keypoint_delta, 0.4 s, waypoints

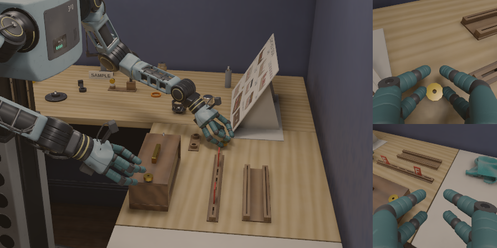R -116 687 1138, 77 57 27, 32 0 -95, 23, tips 19 -20 131, 19 20 131, -19 20 132, -19 -19 131. L 146 864 1651, 67 64 -38, -50 0 -87, 11, tips 18 14 131, 19 -14 131, -19 -19 132, -19 19 132. Base. Camera 895, 1 44 90, 100 -1 0

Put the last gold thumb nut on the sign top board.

R500500500502500496499500505t500501500i500500500m500501500r500500500 L498420499499499495503499503t500500500i500499500m500513496r500487496 B500500500
